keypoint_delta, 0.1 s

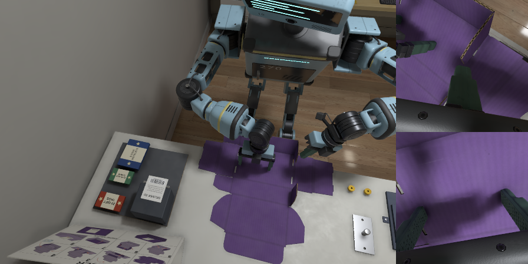R 153 977 481, -2 100 -8, 97 0 -25, 104. L 324 896 475, -43 90 3, 90 43 2, 0. Base. Camera 1812, -6 83 55, 100 7 0

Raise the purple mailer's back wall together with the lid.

R500515501494499501504500502 L492482506538514472496501478
